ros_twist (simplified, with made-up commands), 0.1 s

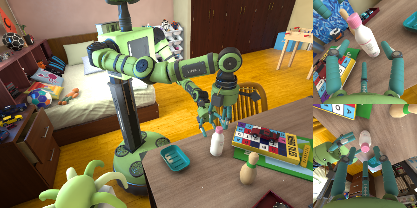R 637 -133 169, 0 0 -100, 83 -56 1, 50. L 620 -99 68, 67 -70 -27, -72 -69 0, 83. Camera 774 -629 557, -57 63 -53, 78 62 -9

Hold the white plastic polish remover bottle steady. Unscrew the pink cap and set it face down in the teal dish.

right_twist: {linear: {x: 0.004, y: 0.002, z: -0.018}, angular: {x: 0.00, y: 0.00, z: -0.04}}
right_gripper: {position: 0.050}
left_twist: {linear: {x: 0.067, y: -0.072, z: -0.030}, angular: {x: 0.00, y: 0.00, z: 0.00}}
left_gripper: {position: 0.083}
